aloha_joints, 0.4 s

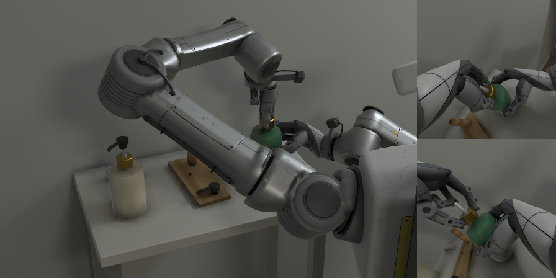R joints 53 10 -48 106 -163 50 -66, 512 294 78, -5 96 -26, 100 5 0, 71, tips 11 7 134, 25 93 135, 7 94 135, -11 95 131. L joints -48 126 59 116 -88 54 -134, 509 294 146, -1 1 -100, -100 8 1, 30, tips 15 -30 134, 25 -76 135, 6 -75 134, -11 -45 61. Torso joints 580. Camera -927 378 952, 86 3 -51, 2 -100 -3
[-0.835, 2.197, 1.033, 2.020, -1.532, 0.948, -2.338, 0.29, 0.015, -0.030, 0.134, 0.025, -0.076, 0.135, 0.006, -0.075, 0.134, -0.011, -0.045, 0.061, 0.926, 0.176, -0.846, 1.849, -2.838, 0.871, -1.150, 0.68, 0.011, 0.007, 0.134, 0.025, 0.093, 0.135, 0.007, 0.094, 0.135, -0.011, 0.095, 0.131, 0.580]

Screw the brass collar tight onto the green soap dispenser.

[-0.879, 2.147, 1.008, 1.968, -1.328, 0.812, -2.800, 0.15, 0.015, -0.039, 0.131, 0.025, -0.071, 0.134, 0.007, -0.072, 0.134, -0.011, -0.046, 0.060, 0.925, 0.174, -0.847, 1.846, -2.840, 0.869, -1.150, 0.54, 0.007, 0.038, 0.130, 0.024, 0.077, 0.134, 0.006, 0.085, 0.134, -0.010, 0.090, 0.131, 0.580]
